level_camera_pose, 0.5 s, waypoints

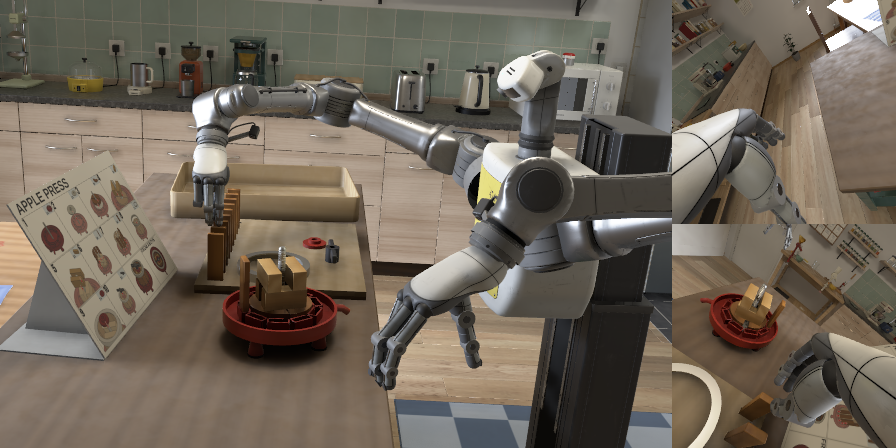R -222 465 1447, 0 100 0, 3 0 -100, 17, tips 16 34 134, 25 67 135, 7 67 135, -11 43 71. L 130 413 772, 0 100 0, 92 0 38, 104, tips 9 10 133, 25 -112 135, 6 -113 135, -11 -113 131. Camera 625, 2 31 95, 100 -6 0
R444616612500600500503500400017t500500500i500500500m500500500r500500500 L533603443500600500592500538104t500500500i500500500m500500500r500500500

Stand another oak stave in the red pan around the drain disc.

R445625612500600500502500400021t500498500i500502500m500502500
